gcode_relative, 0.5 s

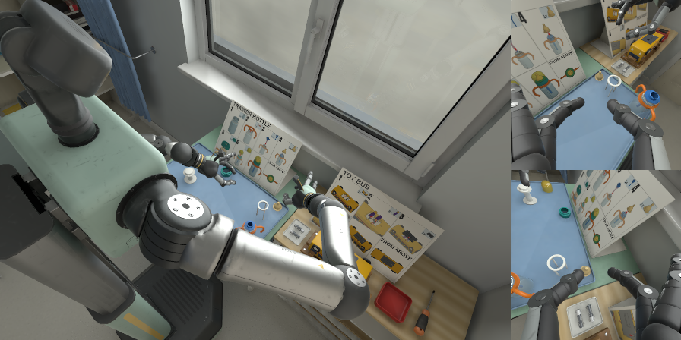R 571 -220 224, 35 64 -69, 94 -23 26, 35, tips 0 -27 145, 23 103 129, 0 25 146, -23 101 130. L 459 3 218, 55 -57 -61, -72 -70 1, 33, tips 0 26 145, 23 -103 129, 0 -25 147, -23 -103 129. Base. Camera -16 -467 1139, 49 37 -79, 67 -74 7

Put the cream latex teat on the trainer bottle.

T1 G91 G1 X15.9 Y37.4 Z-105.1 A4.4 B8.7 C-5.5 S35.6
T2 G91 G1 X0.1 Y0.3 Z0.0 A0.0 B0.0 C0.0 S32.8
